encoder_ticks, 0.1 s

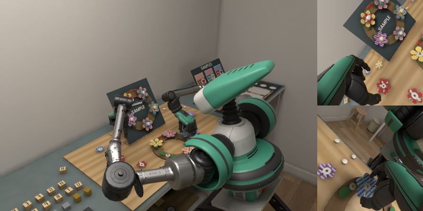R joints 114 36 -94 106 130 -109 -118, 377 -111 81, 0 0 -100, -97 -23 0, 36, tips 15 12 125, 15 81 126, 7 44 71, -9 40 63, -21 39 57. L joints 119 69 -78 117 90 -76 25, 513 206 192, 0 0 -100, -91 42 0, 43, tips 15 -7 125, 15 -87 126, 6 -43 74, -10 -40 66, -22 -40 59. Torso joints 147. Base. Camera -290 842 829, 60 -66 -45, -75 -67 -2
3350,2460,982,3255,3526,805,707,36,15,12,125,15,81,126,7,44,71,-9,40,63,-21,39,57,3397,2834,1158,3376,3076,1186,2334,43,15,-7,125,15,-87,126,6,-43,74,-10,-40,66,-22,-40,59,147,0,0,2048

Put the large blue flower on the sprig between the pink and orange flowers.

3357,2476,959,3254,3519,804,675,32,15,15,125,15,79,126,7,44,71,-10,40,64,-21,39,57,3396,2834,1157,3376,3075,1186,2335,43,15,-7,125,15,-87,126,6,-43,74,-10,-40,66,-21,-40,59,147,0,0,2048
